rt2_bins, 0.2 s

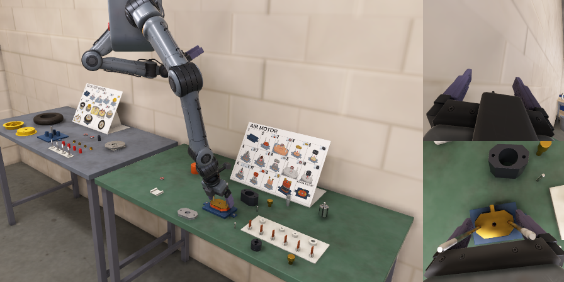R 324 -370 896, 36 29 -88, 64 -77 1, 94. L 328 233 1445, 86 0 51, 0 -100 0, 94. Base. Camera 13 -1630 1640, 19 92 -35, 98 -20 2

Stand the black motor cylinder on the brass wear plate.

0 128 129 143 128 128 128 0 128 128 128 128 128 128 0 128 128 128
